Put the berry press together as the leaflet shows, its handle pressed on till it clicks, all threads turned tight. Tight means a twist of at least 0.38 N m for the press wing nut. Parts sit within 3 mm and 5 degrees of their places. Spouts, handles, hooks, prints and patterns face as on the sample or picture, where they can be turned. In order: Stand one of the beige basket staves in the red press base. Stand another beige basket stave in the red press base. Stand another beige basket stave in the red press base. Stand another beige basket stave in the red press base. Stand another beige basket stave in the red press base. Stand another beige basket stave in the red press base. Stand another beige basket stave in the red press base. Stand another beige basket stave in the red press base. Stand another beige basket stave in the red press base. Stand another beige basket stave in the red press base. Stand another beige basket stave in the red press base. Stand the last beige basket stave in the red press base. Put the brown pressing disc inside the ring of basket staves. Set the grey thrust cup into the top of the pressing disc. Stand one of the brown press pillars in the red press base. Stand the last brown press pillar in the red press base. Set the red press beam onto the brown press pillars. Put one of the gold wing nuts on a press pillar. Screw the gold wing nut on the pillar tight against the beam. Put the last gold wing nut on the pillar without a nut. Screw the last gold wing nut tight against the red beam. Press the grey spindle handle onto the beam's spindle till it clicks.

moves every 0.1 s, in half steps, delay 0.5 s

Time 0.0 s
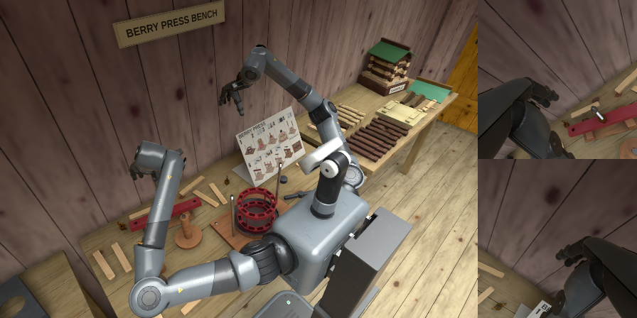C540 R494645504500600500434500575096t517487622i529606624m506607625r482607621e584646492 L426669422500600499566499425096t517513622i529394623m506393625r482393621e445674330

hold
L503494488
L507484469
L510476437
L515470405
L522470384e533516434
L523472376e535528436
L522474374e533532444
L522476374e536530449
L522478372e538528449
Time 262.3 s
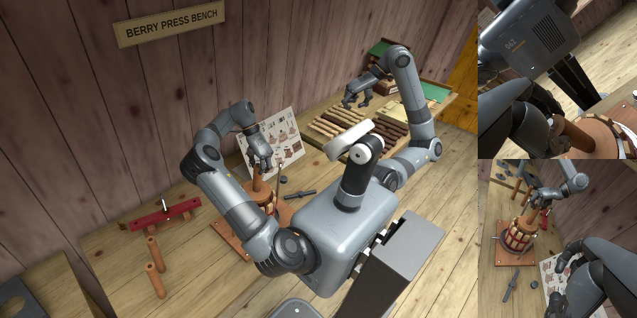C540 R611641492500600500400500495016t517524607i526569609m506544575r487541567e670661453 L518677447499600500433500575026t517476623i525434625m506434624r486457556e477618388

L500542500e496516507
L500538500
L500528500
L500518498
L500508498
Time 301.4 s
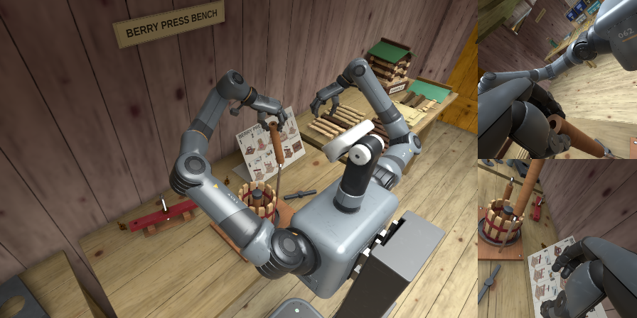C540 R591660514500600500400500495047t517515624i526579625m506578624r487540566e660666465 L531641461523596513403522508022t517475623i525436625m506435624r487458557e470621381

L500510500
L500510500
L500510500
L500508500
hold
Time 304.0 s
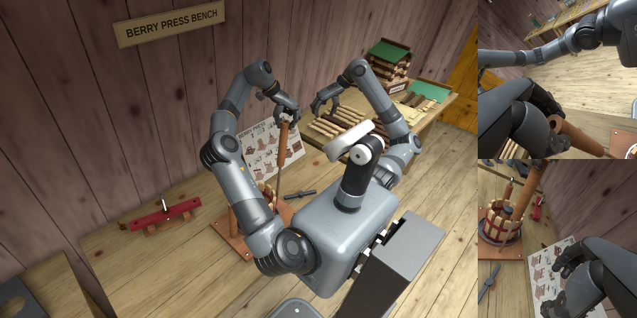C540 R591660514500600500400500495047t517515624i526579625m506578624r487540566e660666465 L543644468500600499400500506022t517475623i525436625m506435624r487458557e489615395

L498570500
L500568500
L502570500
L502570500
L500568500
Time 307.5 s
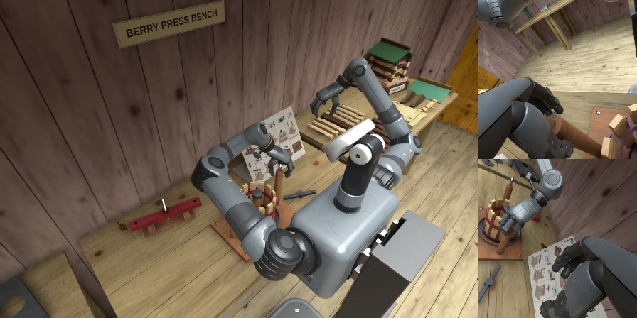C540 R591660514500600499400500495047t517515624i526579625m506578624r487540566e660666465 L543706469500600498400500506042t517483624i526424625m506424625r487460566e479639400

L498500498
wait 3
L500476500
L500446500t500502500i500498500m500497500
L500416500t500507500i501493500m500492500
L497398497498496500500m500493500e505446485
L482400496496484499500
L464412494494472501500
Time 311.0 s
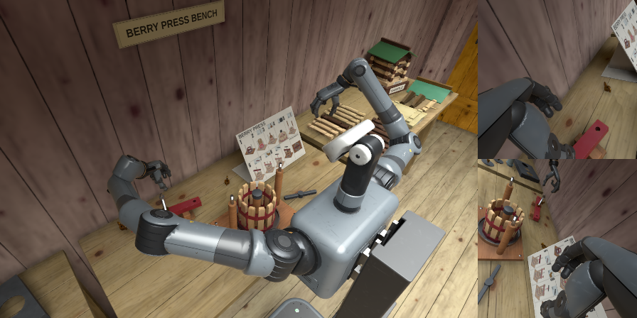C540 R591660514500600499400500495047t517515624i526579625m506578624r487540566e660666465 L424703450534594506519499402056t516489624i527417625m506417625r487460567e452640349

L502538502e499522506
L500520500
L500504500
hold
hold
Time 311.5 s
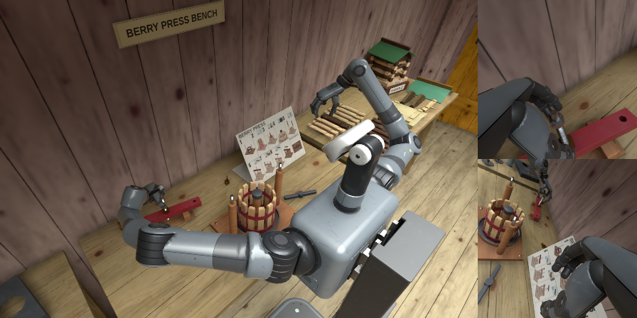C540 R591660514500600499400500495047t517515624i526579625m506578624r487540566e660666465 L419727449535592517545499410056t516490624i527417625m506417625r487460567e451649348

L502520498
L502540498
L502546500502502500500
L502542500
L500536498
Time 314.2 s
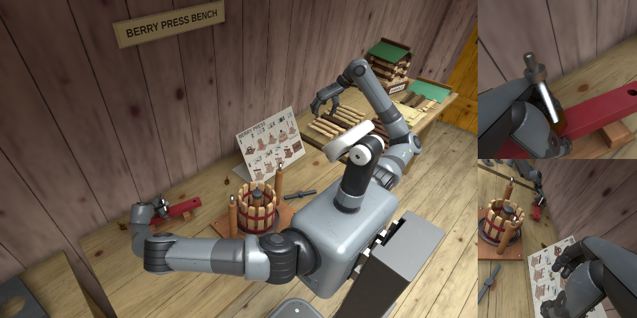C540 R591660514500600499400500495047t517515624i526579625m506578624r487540566e660666465 L419746449535592517544500410034t517479623i526428625m506428624r487460566e451661351

Lt503469490r500500497
L500498500
L500486500r500499497
L500472500
L500454502
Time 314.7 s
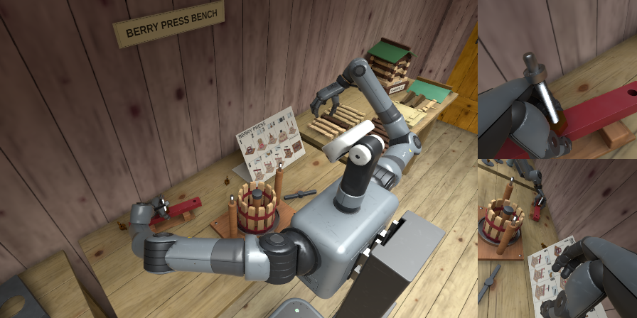C540 R591660514500600499400500495047t517515624i526579625m506578624r487540566e660666465 L419746449535592517544500410032t517478623i526430625m506430625r487460561e451661351

L500442502t505469490m500516494r500499499
L500450498
hold
hold
hold
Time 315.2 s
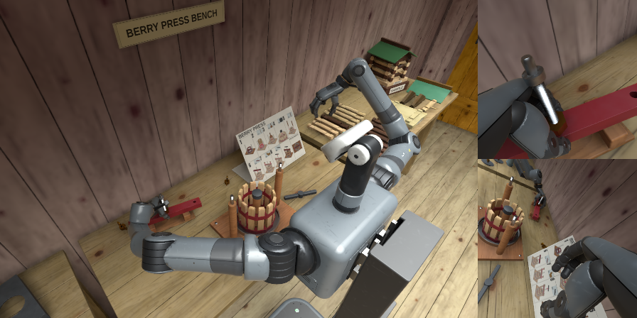C540 R591660514500600499400500495047t517515624i526579625m506578624r487540566e660666465 L419742449535592517544500410032t514478623i526430625m506429625r487459557e451658350

L500470500500514500500
L504444501498528500500t507469490r500499500
L512424503496540499500
L520422500496548499500
L530414503496554501500
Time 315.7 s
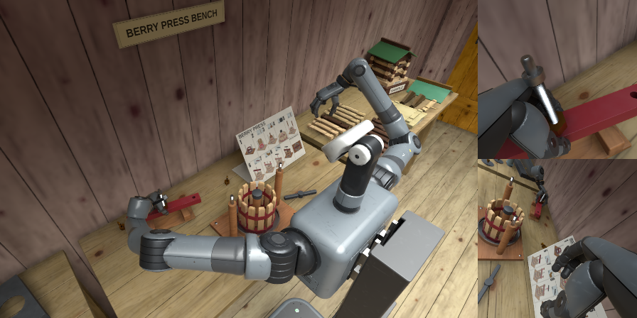C540 R591660514500600499400500495047t517515624i526579625m506578624r487540566e660666465 L419737449535592517544500410032t515478623i526430625m506429625r486458557e450655349

L542410503494560501500
L554410504494564501500
L567414503494566501500
L576420500496566501500
L582426502496566501500
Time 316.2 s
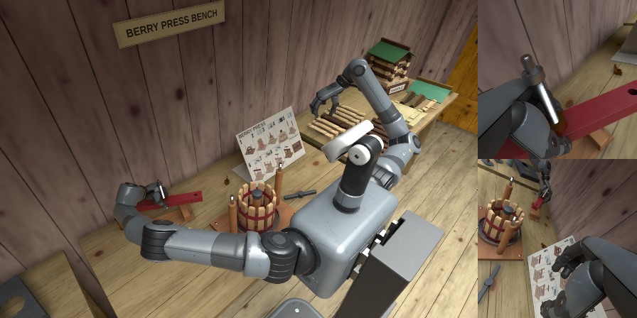C540 R591660514500600499400500495047t517515624i526579625m506578624r487540566e660666465 L422721449539592500508497400032t517478624i526430625m506430625r486457557e451651356

L586434501495566503500
L590438501495566503500
L595444498495566503500
L597446499495566505500e529458535
L599450497497564505500e529456535
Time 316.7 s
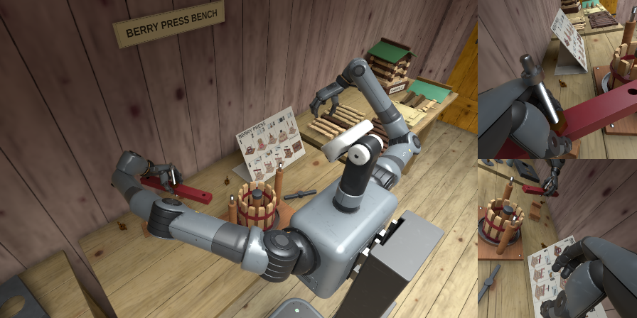C540 R591660514500600499400500495047t517515624i526579625m506578624r487540566e660666465 L440701449530592474449492414032t517478624i526430625m506430625r486457557e455644368

L601454498497564505500e531460534
L601458496497566505500e535464534
L599458495499566504500e537464535
L601462496499564504500e538466531
L602464494501564506500e540466531
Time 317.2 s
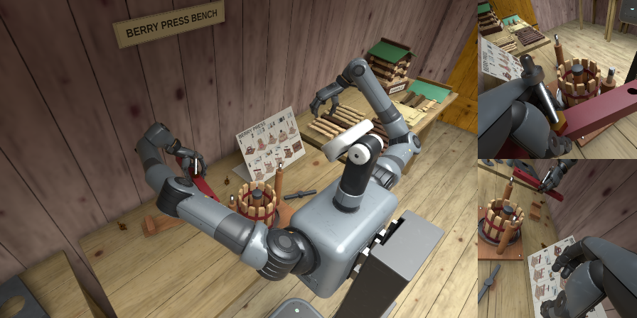C540 R591660514500600499400500495047t517515624i526579625m506578624r487540566e660666465 L463687448505592460410487459032t517478624i526430625m506430625r486457557e462634378

L602468494501564506500e544466530
L598470493501560504500e546470531
L590476493501554504500e543474526
L579482493502550502500e540478523
L567486492502544502500e536482520
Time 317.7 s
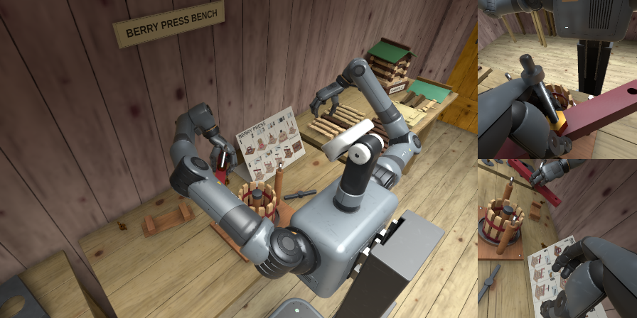C540 R591660514500600499400500495047t517515624i526579625m506578624r487540566e660666465 L489679447476591466404481519032t517478624i526430625m506430625r486457557e472625387

L559492493502534502500e531486515
L552512495502520500500e523498515
L544530497502510498500e515508518
L523536497e505512513
L506530499e500512508
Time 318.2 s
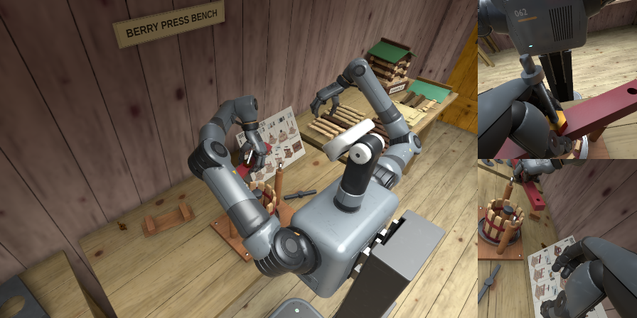C540 R591660514500600499400500495047t517515624i526579625m506578624r487540566e660666465 L511674447459590484426477563032t517478624i526430625m506430625r486457557e483618394

L500514498500498500500e499508504
Le500502502
L503492497
hold
hold
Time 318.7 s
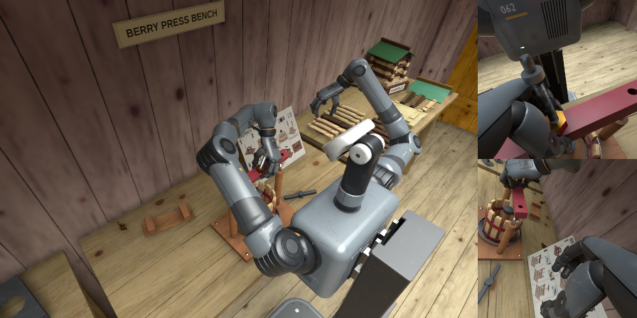C540 R591660514500600499400500495047t517515624i526579625m506578624r487540566e660666465 L519683447457590489433477570032t517478624i526430625m506430625r486457557e486620397

hold
L500496498499506496500
L501498496499512494500
L501496494499508496500
hold
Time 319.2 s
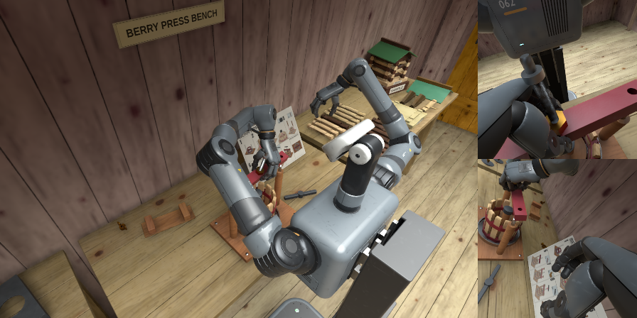C540 R591660514500600499400500495047t517515624i526579625m506578624r487540566e660666465 L519683446457590489433477570032t517478624i526430625m506430625r486457557e486621397

L502492498t504469490i499516495
hold
L502494498
L502498498
L502500498498500502500
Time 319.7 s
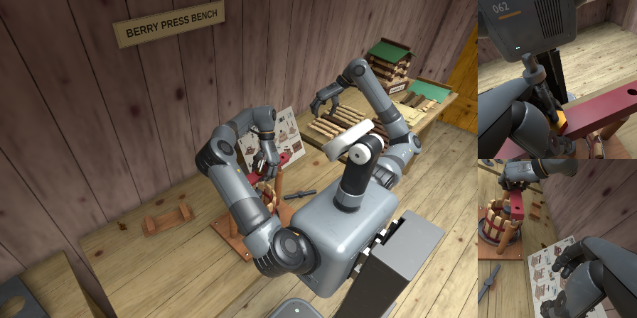C540 R591660514500600499400500495047t517515624i526579625m506578624r487540566e660666465 L519684446460591490436480574032t517478624i526430625m506430625r486457557e485622397

L502502498
L502502498
L502502498
L502500498
hold
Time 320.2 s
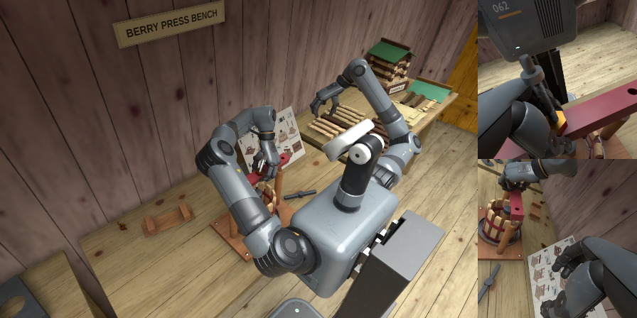C540 R591660514500600499400500495047t517515624i526579625m506578624r487540566e660666465 L519685446459591489436480574032t516478624i526430625m506430625r486457557e486622398

hold
hold
hold
hold
L503492497
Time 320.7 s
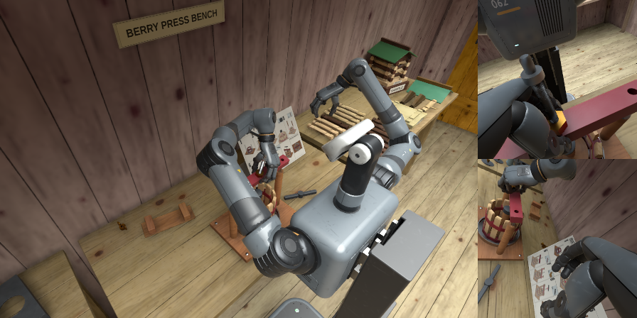C540 R591660514500600499400500495047t517515624i526579625m506578624r487540566e660666465 L519687446459591489436480574032t516478624i526430625m506430625r486457557e486623399

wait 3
L502492498502502498500
L500490498505502497500
hold
L503492497
hold
hold
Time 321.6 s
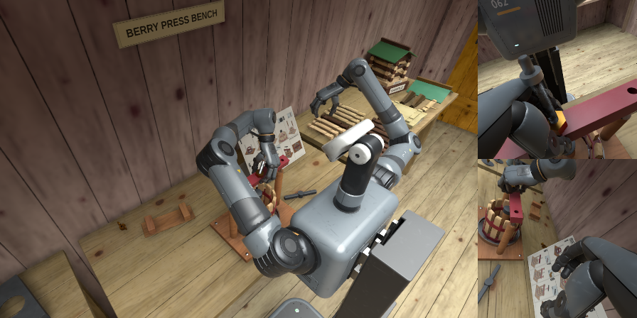C540 R591660514500600499400500495047t517515624i526579625m506578624r487540566e660666465 L519687446459591489436480574032t516478624i526430625m506430625r486457557e485623398

L502494500
L500494500500498500500
hold
L502494498
hold
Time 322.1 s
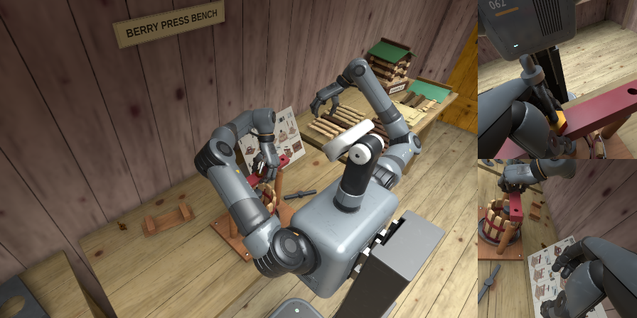C540 R591660514500600499400500495047t517515624i526579625m506578624r487540566e660666465 L519686446460591491436480574032t516478624i526430625m506430625r486457557e485623398

hold
L500492500492500492500
L495492503481500484500
L495496505478500481500
L495500505479500483500
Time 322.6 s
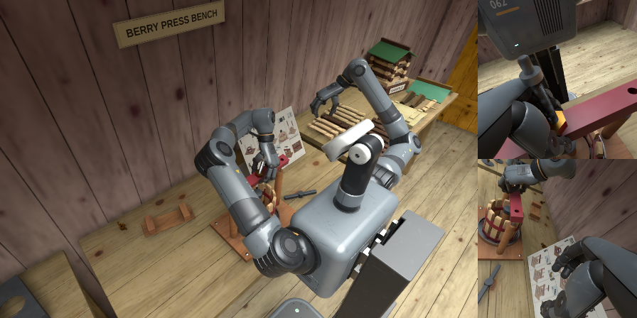C540 R591660514500600499400500495047t517515624i526579625m506578624r487540566e660666465 L519687446460591490435480573032t516478624i526430625m506430625r486457557e485623398

L500498502488500489500
L502494498
hold
hold
L500504498
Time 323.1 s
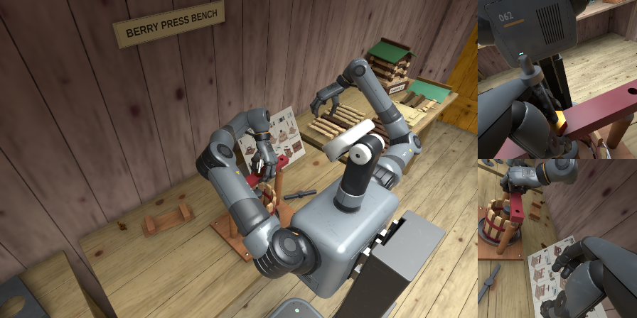C540 R591660514500600499400500495047t517515624i526579625m506578624r487540566e660666465 L518687447471593478434497575032t516478624i526430625m506430625r486457557e485630401

L500514500
L500520500
L502518498502500500500
L503516497
L503514497
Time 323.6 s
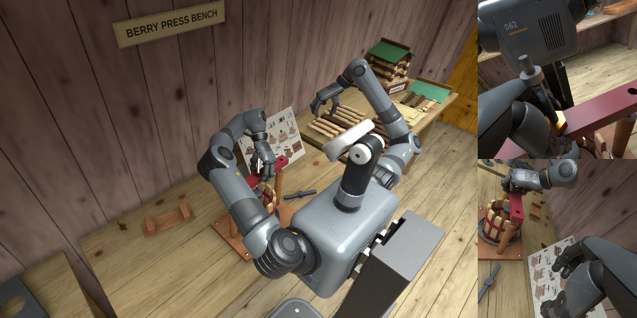C540 R591660514500600499400500495047t517515624i526579625m506578624r487540566e660666465 L518688447474593475434502575032t516478624i526430625m506430625r486457557e485631402

L500512498
L500506500
L502500500
Le504494501
hold
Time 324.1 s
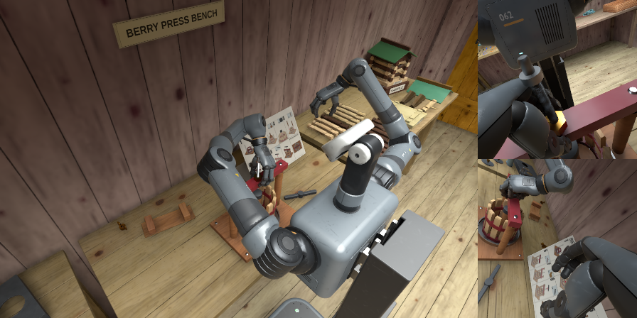C540 R591660514500600499400500495047t517515624i526579625m506578624r487540566e660666465 L518695447474593476434501575032t516478624i526430625m506430625r486457557e484634402

hold
L500500498t503476493i499512497m500512496
Lt501492499i500504499m500504499
Lt500501500i500499500m500499500
Lt500501500i500499500m500499500
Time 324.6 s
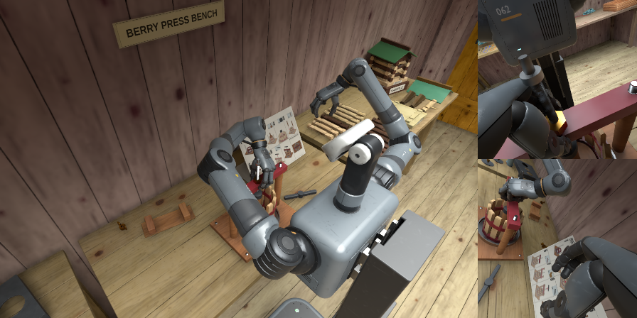C540 R591660514500600499400500495047t517515624i526579625m506578624r487540566e660666465 L518697447474593476434501575032t516478624i526430625m506430625r486457557e485634403

Lt500501500i500498500m500498500
Lt500501500i500498500m500498500
Lt500505500i500495500m500495500r500501501
Lt501509500i501491500m500491500r500501505
Lt501506500i501493500r500501505
Lm500496499r500501505
Lr500501505
Lt500499500r500501504
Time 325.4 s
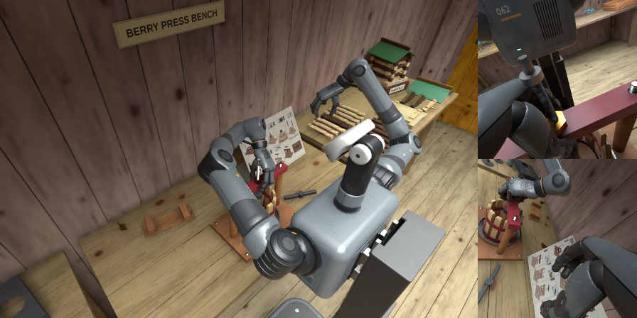C540 R591660514500600499400500495047t517515624i526579625m506578624r487540566e660666465 L518697447474593476434501575039t516482624i526427625m506427625r486457557e485634403

Lr500501503
hold
hold
hold
hold
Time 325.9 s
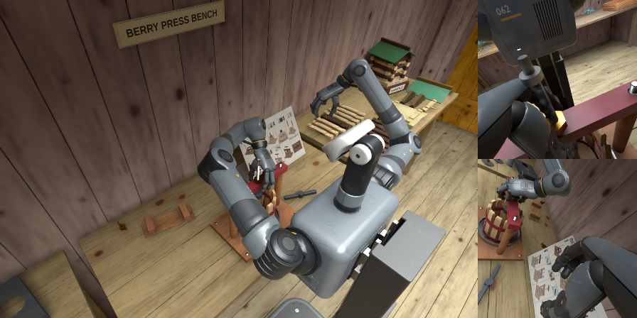C540 R591660514500600499400500495047t517515624i526579625m506578624r487540566e660666465 L518697447474593476434501575053t517488624i527419625m506419625r487459564e485634403

L498502502
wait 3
L500476498
L500450498t500498500i500503500m500503500
L500416500t500496500i500502500m500502500
L500392498t500487498i500506499m500506499r500500498
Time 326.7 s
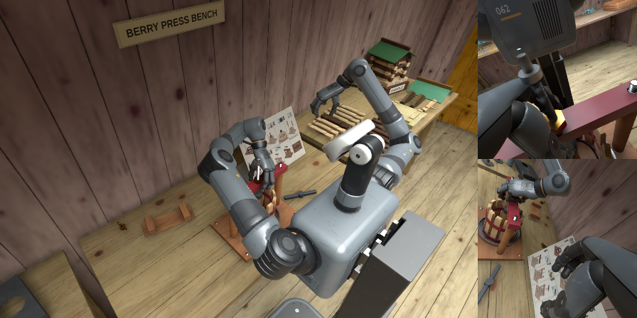C540 R591660514500600499400500495047t517515624i526579625m506578624r487540566e660666465 L518697447474593476434501575052t517487624i527419625m506419624r487460566e485634403

L495384495500498500500t500498500i500502500m500501500r500500501e514440483
L486394491500492498500t500502500r500500501e525414469
L458430476503480497500m500499500e495426450
L428470457505468497500e450460430
L401494445505458495500e423482411
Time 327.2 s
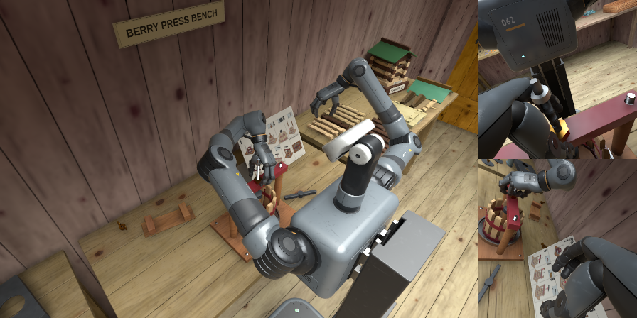C540 R591660514500600499400500495047t517515624i526579625m506578624r487540566e660666465 L518684447474593476434501575047t517485624i526421625m506421624r487460566e485627401

L388500440508452493500e420492398
L385502436507450495500e428500392
L388504434509450498500e441506389
L390506435509450498500e451512389
L390508435509450498500e462516393
